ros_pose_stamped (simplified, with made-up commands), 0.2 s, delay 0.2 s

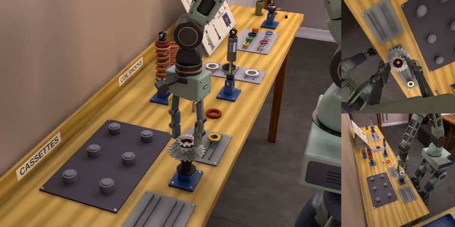R 396 36 146, 0 0 -100, 97 -24 0, 54. Base. Camera 68 949 806, 32 -79 -53, -93 -38 0
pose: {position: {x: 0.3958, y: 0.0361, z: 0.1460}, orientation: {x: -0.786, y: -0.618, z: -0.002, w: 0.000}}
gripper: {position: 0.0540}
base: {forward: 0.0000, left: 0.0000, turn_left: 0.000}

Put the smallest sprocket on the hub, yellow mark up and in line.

pose: {position: {x: 0.3959, y: 0.0334, z: 0.1448}, orientation: {x: -0.787, y: -0.617, z: -0.014, w: 0.010}}
gripper: {position: 0.0485}
base: {forward: 0.0000, left: -0.0001, turn_left: 0.000}
